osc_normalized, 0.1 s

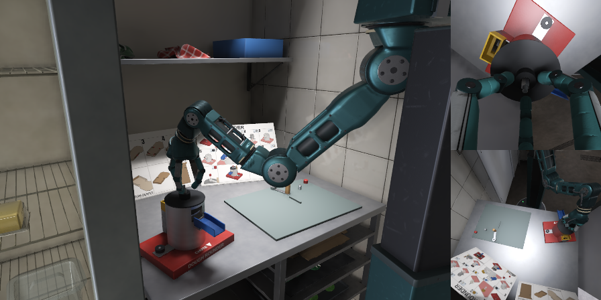R 375 431 222, 0 1 -100, -84 -54 0, 40, tips 0 -28 153, 25 14 153, -24 14 153. Base. Camera -501 546 601, 92 -26 -29, -27 -96 -1

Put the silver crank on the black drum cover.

[0.050, -0.092, 0.068, 0.001, -0.001, -0.089, 0.45, 0.000, 0.000, 0.000, 0.000, 0.000, 0.000, 0.000, 0.000, 0.000, 0.000, 0.000, 0.000]
